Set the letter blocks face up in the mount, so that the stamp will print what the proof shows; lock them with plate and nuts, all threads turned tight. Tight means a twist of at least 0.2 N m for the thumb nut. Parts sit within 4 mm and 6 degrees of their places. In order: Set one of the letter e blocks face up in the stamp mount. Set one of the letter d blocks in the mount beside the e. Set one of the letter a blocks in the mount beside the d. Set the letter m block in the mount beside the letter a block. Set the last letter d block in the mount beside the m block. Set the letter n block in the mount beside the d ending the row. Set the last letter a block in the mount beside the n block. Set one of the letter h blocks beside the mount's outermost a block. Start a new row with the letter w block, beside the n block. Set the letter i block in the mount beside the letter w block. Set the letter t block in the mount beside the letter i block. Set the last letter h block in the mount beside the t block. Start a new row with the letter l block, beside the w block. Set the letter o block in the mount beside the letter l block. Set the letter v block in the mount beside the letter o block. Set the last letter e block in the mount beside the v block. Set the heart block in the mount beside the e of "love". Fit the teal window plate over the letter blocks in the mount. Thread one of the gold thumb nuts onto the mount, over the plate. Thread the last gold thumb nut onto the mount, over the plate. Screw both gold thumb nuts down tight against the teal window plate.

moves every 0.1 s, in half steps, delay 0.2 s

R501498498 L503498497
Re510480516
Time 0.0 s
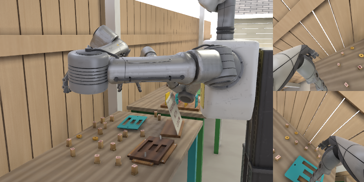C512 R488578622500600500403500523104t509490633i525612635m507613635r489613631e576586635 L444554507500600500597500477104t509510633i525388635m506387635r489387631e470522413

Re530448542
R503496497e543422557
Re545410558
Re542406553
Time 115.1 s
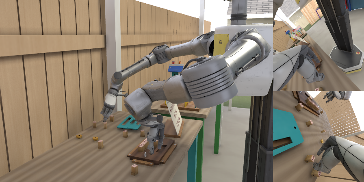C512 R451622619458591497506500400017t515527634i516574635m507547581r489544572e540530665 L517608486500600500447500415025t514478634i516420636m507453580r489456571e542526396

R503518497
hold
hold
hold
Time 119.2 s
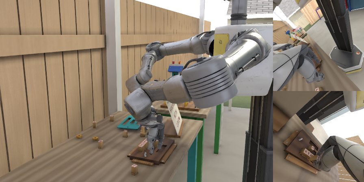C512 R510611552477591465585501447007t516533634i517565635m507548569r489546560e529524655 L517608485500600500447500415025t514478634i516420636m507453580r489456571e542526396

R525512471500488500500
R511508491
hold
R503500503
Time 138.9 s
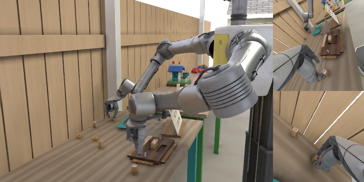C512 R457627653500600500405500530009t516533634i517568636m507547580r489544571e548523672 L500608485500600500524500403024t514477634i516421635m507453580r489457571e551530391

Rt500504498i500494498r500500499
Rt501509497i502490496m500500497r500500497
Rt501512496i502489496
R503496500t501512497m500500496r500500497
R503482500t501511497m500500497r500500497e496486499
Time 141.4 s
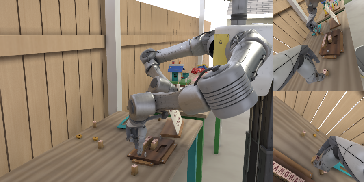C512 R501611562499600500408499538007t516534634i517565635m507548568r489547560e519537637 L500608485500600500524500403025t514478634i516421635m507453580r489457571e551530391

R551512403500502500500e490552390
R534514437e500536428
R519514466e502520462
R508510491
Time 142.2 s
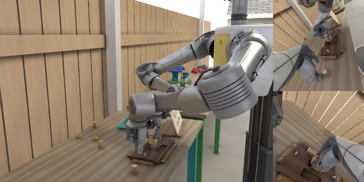C512 R515614533500600501408500540007t516534634i517565635m507548568r489547560e514552606 L500608485500600500524500403025t514478634i516421635m507453580r489457571e551530391

hold
hold
L503498505
hold
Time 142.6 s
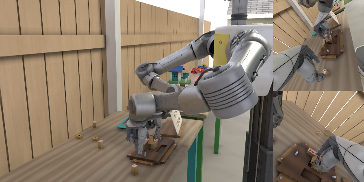C512 R515614533500600500408500540007t516534634i517565635m507548568r489547560e514552606 L500608485500600500524500403025t514478634i516421635m507453580r489457571e551530391

hold
hold
R503504503502502504500
R503512503502504507500
R506520502503504508500
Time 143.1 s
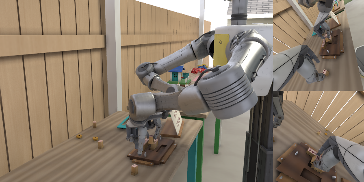C512 R515614533500600500408500540007t516534634i517565635m507548568r489547560e514552606 L500608485500600500524500403025t514478634i516421635m507453580r489457571e551531391

R506526502505502510500
R506526502505500510500e503510484
R507522504502500507500e501504487
R505516504
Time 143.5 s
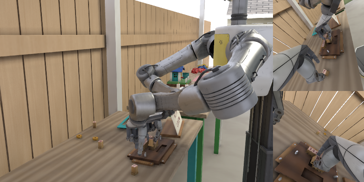C512 R515619533494600503410493542007t516534634i517565635m507548568r489547560e515556602 L500608485500600500524500403025t514478634i516421635m507453580r489457571e551530391

R503514503
R504508501
R507502498
R508498499
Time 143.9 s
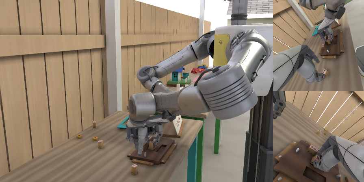C512 R516622534492600504410491542007t516534634i517565635m507548568r489547560e515556601 L500608485500600500524500403025t514478634i516421635m507453580r489457571e551531391

R506500500
R500502503498500496500
R497504503496500489500
R495504506495500488500
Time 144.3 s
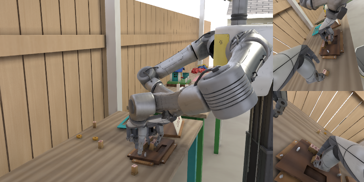C512 R517623533492600504410491542007t516534634i517566635m507548568r489547560e516557601 L500608485500600500524500403025t514478634i516421635m507453580r489457571e551531391

R496504507494500489500
hold
R502500504
R502502501
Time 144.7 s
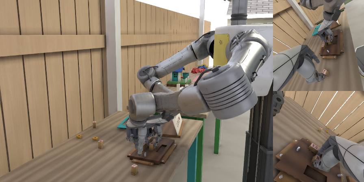C512 R516624534499600501409499542007t516534634i517566635m507548568r489547560e516556605 L500608485500600500524500403025t514478634i516421635m507453580r489457571e551531391

R502504501
hold
hold
hold
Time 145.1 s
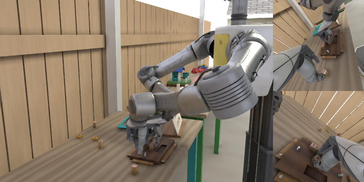C512 R516625534500600500409500542006t516534634i517566635m507548568r489547560e516557605 L500608485500600500524500403025t514478634i516421635m507453580r489457571e551531391

hold
hold
R502500504
hold
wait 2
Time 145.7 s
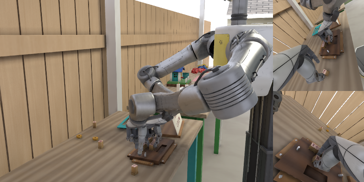C512 R516625534500600500409500542006t516534634i517566635m507548568r489547560e516557606 L500608485500600500524500403025t514478634i516421635m507453580r489457571e551531391

Rt501506499i501495499 L500498503500506500500
R502498501t500499500i500499500 L499498504500516500500
R503498503i500501500 L495500506498534499500
R504498501 L488506508498556499500
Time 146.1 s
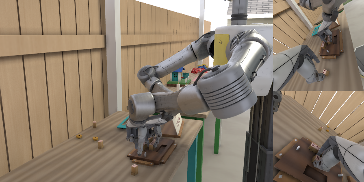C512 R516625534500600500409500542008t516534634i517566635m507548568r489547560e516557606 L500608486500600500519500402025t514478634i516421635m507453580r489457571e549530392

Rt500499500i500501500 L484518510498574499500
R506496500i500501500 L482530514500584500500
R506484500t500498500i500502500e494488498 L485538514501582498500
R504468501 L488540511500570497500
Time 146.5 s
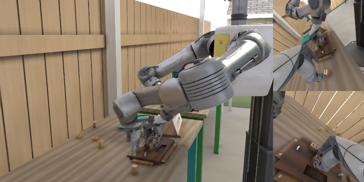C512 R516625534500600500409500542010t516532634i517568635m507548568r489547560e516557605 L496612487499600500472500404025t514478634i516421635m507453580r489457571e537529400

R502452501500498500500i500502500m500499503r500499503 L493530508498548499500
R498448506501496498500i499502500m500499506r500497506 L498518506497526500500
R486462519503488500500t500499500m500498508r500497507 L500506503499510502500
R468484539506476500500m500498505r500498506e483442549
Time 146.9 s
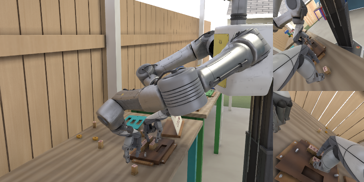C512 R516616534500600500409500541012t515531634i517571635m507547571r489545563e514553606 L494619488500600500439500420025t514478634i516421635m507453580r489457571e528535410

R442498566508460497500m500499504r500499505e485414583
R421498587511446496500r500500503e497398609
R410498602513438498500m499500502e513394621
R409498606513436501500m499501502e527398617
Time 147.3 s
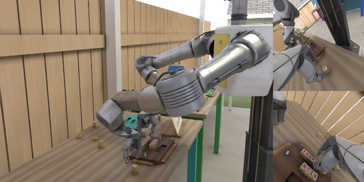C512 R507615543501600505402500521012t515530634i516572635m507545577r489543570e512543615 L494619488500600500438500421025t514478634i516421635m507453580r489457571e528535410

R409496606514434502500e538408608
R407496605513434503500m500501502e544418595
R408498608512434505500e546432581
R406498609512434508500
